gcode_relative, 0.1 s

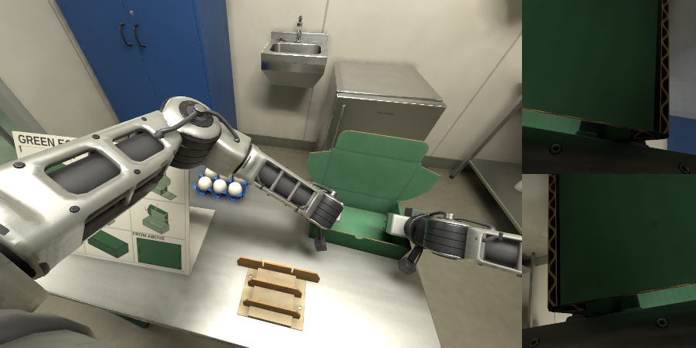R 521 -249 25, 65 -1 -76, 0 100 -1, 9. L 521 -28 26, 65 0 -76, 0 100 0, 9. Base. Head 16 45. Camera 115 23 529, 68 19 -70, 27 -96 0

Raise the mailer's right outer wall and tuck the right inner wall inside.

T1 G91 G1 X0.0 Y0.0 Z0.0 A0.0 B0.0 C0.0 S7.2
T2 G91 G1 X0.0 Y0.0 Z0.0 A0.0 B0.0 C0.0 S0.0
